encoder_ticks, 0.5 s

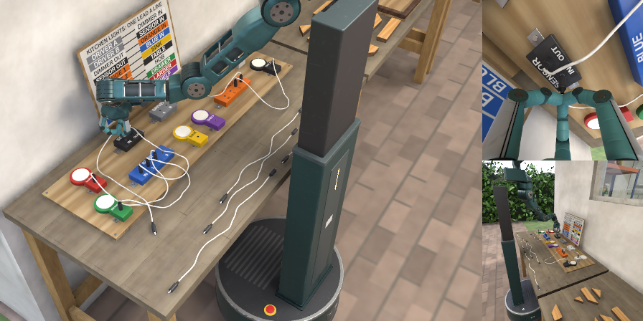R joints -40 37 55 -39 -96 -76, 510 275 72, 9 8 -99, -43 90 3, 0, tips 0 -8 136, 5 3 137, -5 3 137. Torso joints 793. Base. Camera -612 1171 1346, 40 -58 -71, -82 -57 1
1591,2472,2675,1610,953,1185,0,0,-8,136,5,3,137,-5,3,137,793,0,0,2048

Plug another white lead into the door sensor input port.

1594,2536,2512,1607,973,1196,30,0,15,113,-24,-14,98,25,-14,99,792,0,0,2048
